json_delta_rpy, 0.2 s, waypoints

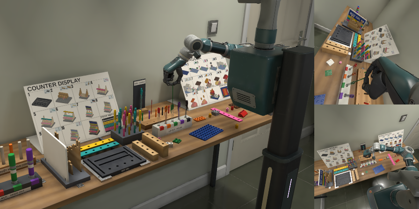R 490 44 236, 1 -5 -100, 41 91 -5, 0, tips 18 38 107, 19 52 108, 7 43 71, -10 40 63, -22 39 57. Base. Camera -709 1152 785, 71 -60 -37, -64 -77 4

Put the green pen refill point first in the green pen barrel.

{"arm": {"position": {"x": 0.1, "y": -1.4, "z": -16.3}, "rotation": {"roll": 0.0, "pitch": -0.2, "yaw": 0.0}, "thumb": {"thumb_x": -0.5, "thumb_y": 1.2, "thumb_z": -0.3}, "index": {"index_x": 0.2, "index_y": -2.2, "index_z": -1.4}, "middle": {"middle_x": -0.1, "middle_y": 0.0, "middle_z": -0.2}, "ring": {"ring_x": -0.1, "ring_y": 0.1, "ring_z": -0.3}, "little": {"little_x": 0.3, "little_y": 0.0, "little_z": 0.0}}}
